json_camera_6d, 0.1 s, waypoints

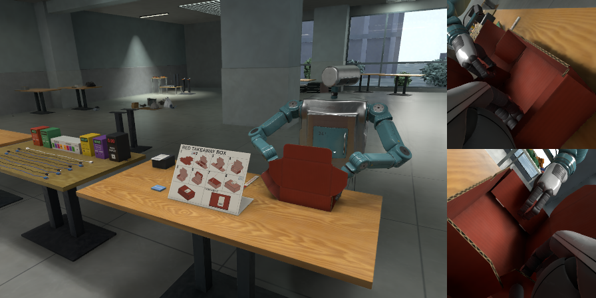R 333 218 1518, 1 100 6, 74 3 -67, 0, tips 19 35 108, 20 49 107, 7 45 61. L 529 236 1430, -7 99 11, 88 11 -47, 38, tips 15 -23 124, 21 -76 125, 4 -76 125. Base. Camera 1451, -3 -96 -29
{"right": {"position": [0.333, 0.218, 1.518], "rotation": [0.668, -0.056, 0.742, 0.744, 0.033, -0.667], "gripper": 0.000, "thumb": [0.019, 0.035, 0.108], "index": [0.020, 0.049, 0.107], "middle": [0.007, 0.045, 0.061]}, "left": {"position": [0.529, 0.236, 1.430], "rotation": [0.476, -0.063, 0.877, 0.877, 0.115, -0.467], "gripper": 0.038, "thumb": [0.015, -0.023, 0.124], "index": [0.021, -0.076, 0.125], "middle": [0.004, -0.076, 0.125]}, "base": [0.000, 0.000, 0.000]}

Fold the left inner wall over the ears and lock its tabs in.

{"right": {"position": [0.334, 0.225, 1.522], "rotation": [0.666, -0.064, 0.743, 0.746, 0.030, -0.665], "gripper": 0.000, "thumb": [0.022, 0.051, 0.100], "index": [0.023, 0.035, 0.094], "middle": [0.007, 0.045, 0.063]}, "left": {"position": [0.530, 0.253, 1.433], "rotation": [0.481, -0.062, 0.874, 0.874, 0.115, -0.473], "gripper": 0.030, "thumb": [0.015, -0.028, 0.123], "index": [0.021, -0.072, 0.125], "middle": [0.004, -0.075, 0.125]}, "base": [0.000, 0.000, 0.000]}
